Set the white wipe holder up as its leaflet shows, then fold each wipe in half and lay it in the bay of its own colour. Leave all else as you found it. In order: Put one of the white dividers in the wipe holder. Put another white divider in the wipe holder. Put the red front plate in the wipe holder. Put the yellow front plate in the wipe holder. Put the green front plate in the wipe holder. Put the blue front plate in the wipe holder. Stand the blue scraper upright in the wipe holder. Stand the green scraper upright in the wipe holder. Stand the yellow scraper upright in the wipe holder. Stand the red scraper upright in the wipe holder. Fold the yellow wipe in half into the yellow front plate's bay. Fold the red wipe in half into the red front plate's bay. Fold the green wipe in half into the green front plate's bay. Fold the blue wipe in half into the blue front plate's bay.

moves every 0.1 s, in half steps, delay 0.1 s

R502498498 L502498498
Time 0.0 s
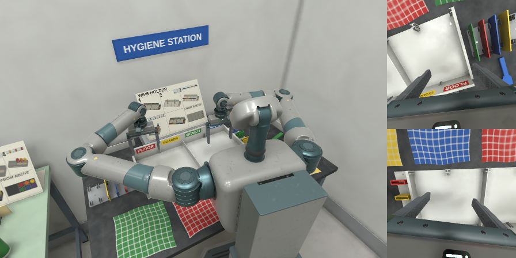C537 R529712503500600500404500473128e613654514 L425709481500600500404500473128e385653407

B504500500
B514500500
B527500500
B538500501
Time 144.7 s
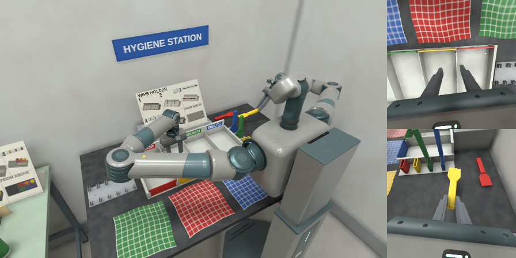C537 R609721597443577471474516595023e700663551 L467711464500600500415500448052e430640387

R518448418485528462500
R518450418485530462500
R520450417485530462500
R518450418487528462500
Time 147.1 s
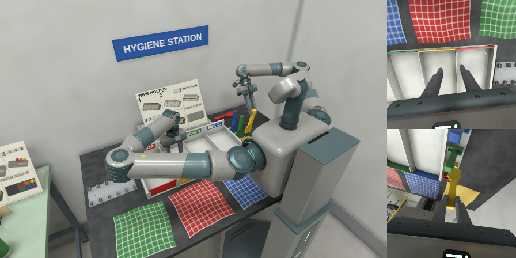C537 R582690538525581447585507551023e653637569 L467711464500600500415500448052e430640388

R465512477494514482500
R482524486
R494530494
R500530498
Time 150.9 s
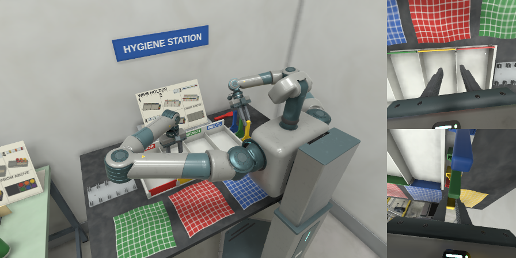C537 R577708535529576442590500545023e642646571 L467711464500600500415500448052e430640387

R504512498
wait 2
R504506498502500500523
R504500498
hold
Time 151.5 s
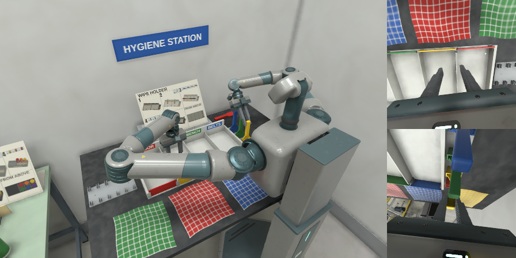C537 R577709535529576442590500544035e642646571 L467711464500600500415500448052e430640388

R502488498
hold
hold
hold
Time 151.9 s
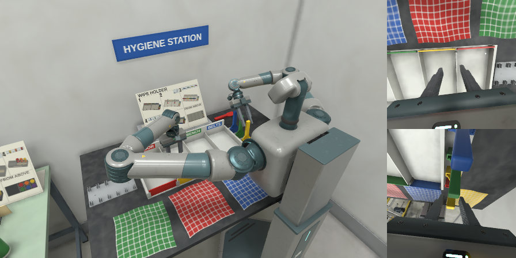C537 R577708534529576442590499545046e642646571 L467711464500600500415500448052e430640387

hold
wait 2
R502496500
R502492502
R498476506
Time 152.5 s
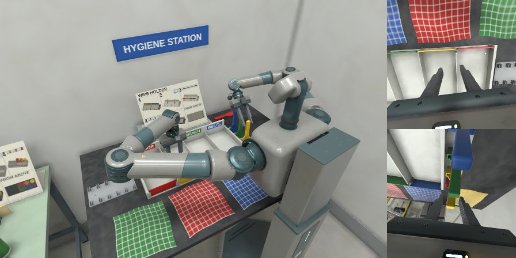C537 R577708535529576442590499544046e642645571 L467711464500600500415500448052e430640387

R496460510
R494442516
R493430520
R493428526500496500500
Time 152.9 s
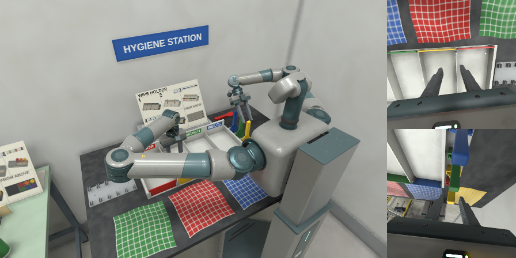C537 R576702537529576442590500544046e642643571 L467711464500600500415500448052e430640387

R493434532500492502500e476464495
R497452546502480504500e468460493
R502470562502470506500e460456491
R506484574502458508500e452452489
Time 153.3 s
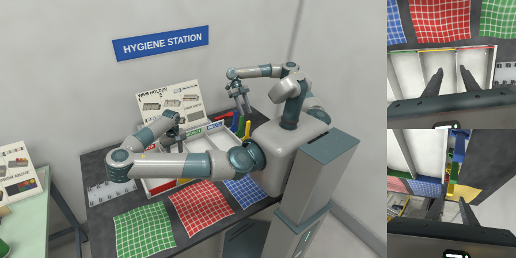C537 R575692543531577444587501550046e639637570 L467711464500600500415500448052e430640387

R508492582502454508500e446450487
R508494584504450508500e446446483
R508496586504450508500e445446481
R506496586504450508500e445446479
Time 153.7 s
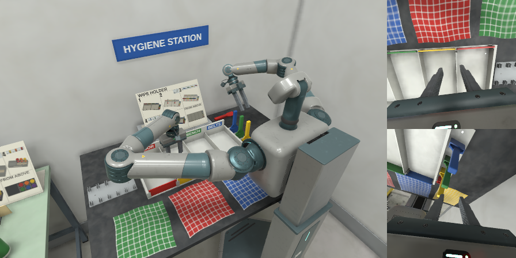C537 R575691555541579454572504570046e632629568 L467711464500600500415500448052e430640387

R506498586504450508500e447448477
R506498586504452510500e451456479
R504498588504452510500e462474485
R504498588504450510500
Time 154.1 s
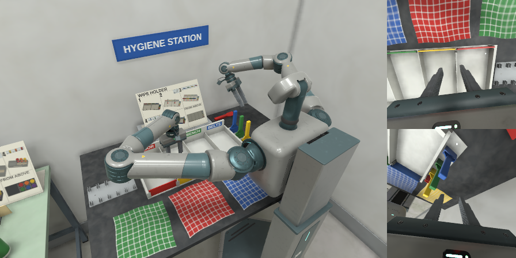C537 R576691569547582467551506586046e624621565 L467711464500600500415500448052e430640387

R500504586504450510500
R492518584504450508500
R480536583504450508500
R468554581504450508500
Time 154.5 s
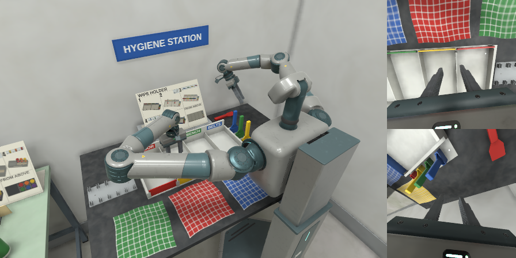C537 R575692583550585481525506597046e620620564 L467711464500600500415500448052e430640387

R460568577504450510500
R454574575504450510500
R452578573504450510500
R450580573504450510500
